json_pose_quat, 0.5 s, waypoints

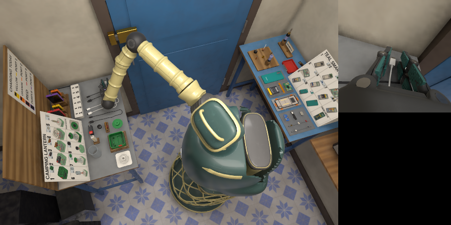R 736 -592 850, 26 -90 -34, -96 -27 0, 27. Base. Camera 252 319 2322, 1 -41 -91, -100 1 -1
{"arm": {"position": [0.736, -0.592, 0.850], "rotation": [0.346, 0.653, -0.493, 0.460], "gripper": 0.027}, "base": [0.000, 0.000, 0.000]}

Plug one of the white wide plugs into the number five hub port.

{"arm": {"position": [0.736, -0.591, 0.846], "rotation": [0.344, 0.656, -0.493, 0.456], "gripper": 0.000}}
